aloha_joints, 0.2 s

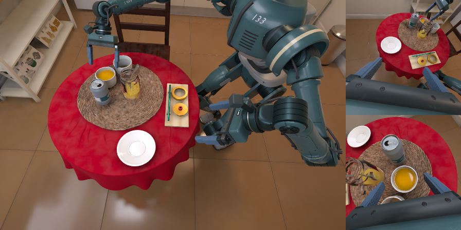R joints 85 27 -82 50 -74 65 -43, 675 -147 116, 27 51 -82, 87 -49 -1, 104. L joints 22 64 14 117 -85 91 -15, 428 328 247, 50 -50 -71, -71 -70 0, 110. Torso joints 259. Base. Camera 637 530 706, -23 -48 -85, -94 35 5
[0.389, 1.110, 0.244, 2.040, -1.479, 1.583, -0.254, 1.00, 1.480, 0.470, -1.428, 0.881, -1.290, 1.129, -0.745, 0.95, 0.259, 0.000, 0.000, 0.000]

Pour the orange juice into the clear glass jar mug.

[0.390, 1.110, 0.243, 2.040, -1.479, 1.583, -0.254, 1.00, 1.479, 0.470, -1.428, 0.882, -1.290, 1.129, -0.745, 0.95, 0.259, 0.000, 0.000, -0.001]
